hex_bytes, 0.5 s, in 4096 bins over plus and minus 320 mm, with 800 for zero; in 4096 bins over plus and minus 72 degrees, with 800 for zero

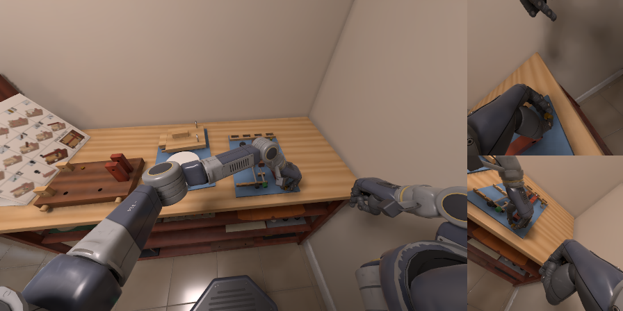R 363 442 223, 0 100 -1, -9 1 100, 0, tips 21 44 80, 17 48 124, 6 44 75, -10 40 66, -22 38 59. L 214 546 353, 1 100 0, -100 1 -9, 6, tips 14 -35 124, 24 -56 126, 7 -56 125, -10 -40 61, -21 -40 56. Base. Camera 574, 0 72 70, 100 0 0

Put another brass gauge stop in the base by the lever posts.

800800800800800800FFF80080080080080080080080080080080080080080080081D81C775800800800FFF8008008008008008007FB8087FA8018017F07FB7F67E9800800800
